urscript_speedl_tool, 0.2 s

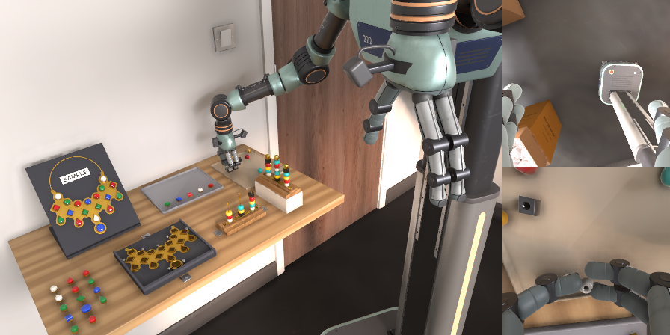R -135 725 1279, 1 100 0, 51 0 -86, 5, tips 0 -13 129, 12 7 130, -12 11 131. L 162 244 428, 0 100 0, -29 0 96, 126, tips 0 75 145, 12 -74 147, -12 -74 147. Base. Camera 739, -4 49 87, 100 8 0

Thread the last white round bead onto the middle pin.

speedl(in_tool([-0.024, 0.066, -0.138, 0.02, -0.05, 1.08]), a=5) # right
rq_move(255) # right
set_thumb([0.000, 0.000, 0.000]) # right
set_index([0.000, 0.000, 0.000]) # right
set_middle([0.000, -0.005, -0.004]) # right
speedl(in_tool([0.000, 0.000, 0.000, 0.00, 0.00, 0.00]), a=5) # left
rq_move(0) # left
set_thumb([0.000, 0.000, 0.000]) # left
set_index([0.000, 0.000, 0.000]) # left
set_middle([0.000, 0.000, 0.000]) # left
set_base([0.000, 0.000, 0.00])
